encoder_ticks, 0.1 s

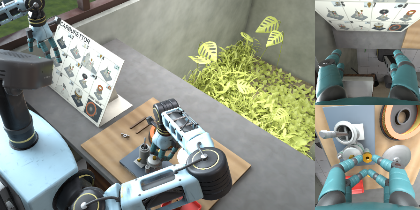R joints 113 38 -117 110 100 -71 71, 449 -126 103, 6 0 -100, 100 -8 6, 16, tips 18 -16 130, 19 16 130, -19 6 127, -19 -6 127. L joints 11 106 9 106 -69 104 -72, 370 432 275, 0 0 -100, 0 -100 0, 112, tips 19 66 131, 19 -66 131, -19 -66 131, -19 66 131. Torso joints 640. Base. Camera -143 -593 1054, 55 48 -69, 69 -73 4
3334,2477,718,3300,3184,1240,2860,16,18,-16,130,19,16,130,-19,6,127,-19,-6,127,2171,3257,2147,3253,1268,3230,1232,112,19,66,131,19,-66,131,-19,-66,131,-19,66,131,640,0,0,2048

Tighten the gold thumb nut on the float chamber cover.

3351,2461,704,3308,3192,1238,3120,2,18,-15,130,19,15,130,-19,5,127,-19,-5,127,2170,3258,2148,3253,1269,3229,1231,112,19,66,131,19,-66,131,-19,-66,131,-19,66,131,640,0,0,2048
